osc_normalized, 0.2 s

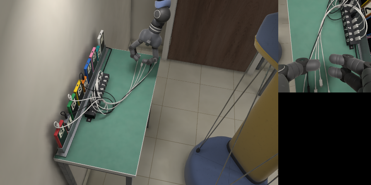R 466 -512 930, 40 7 -91, 65 -72 23, 16, tips 0 -20 158, 15 18 160, -15 18 160. Base. Camera 896 324 1889, -28 -54 -79, -91 41 4

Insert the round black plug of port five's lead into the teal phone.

[-0.206, -0.114, -0.123, -0.045, 0.183, 0.084, 0.85, 0.000, 0.004, -0.001, 0.000, -0.006, -0.001, 0.000, -0.006, -0.001, 0.000, 0.000, 0.000]
